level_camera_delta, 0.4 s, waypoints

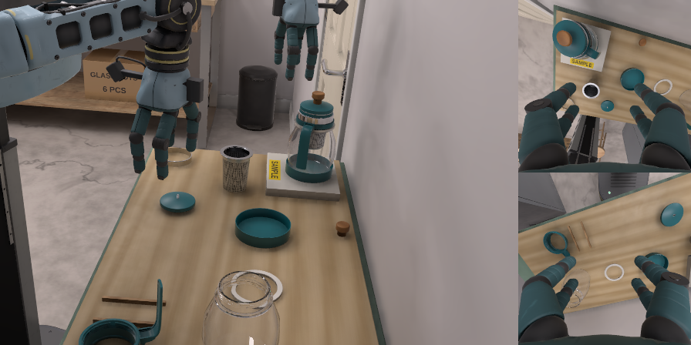R -110 375 771, -1 100 1, 31 0 95, 78, tips 19 -46 131, 19 48 131, -19 48 131, -19 -48 131. L 89 315 1076, 0 100 0, 20 0 -98, 79, tips 19 48 132, 19 -47 133, -19 -47 133, -19 47 133. Base. Camera 1474, 3 46 89, 100 -7 0

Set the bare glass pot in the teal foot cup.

R576539399499500499448t500526497i500461494m500461494r500539494 L489491490500422500506t500503498i500496498m500496498r500504498 B500500500
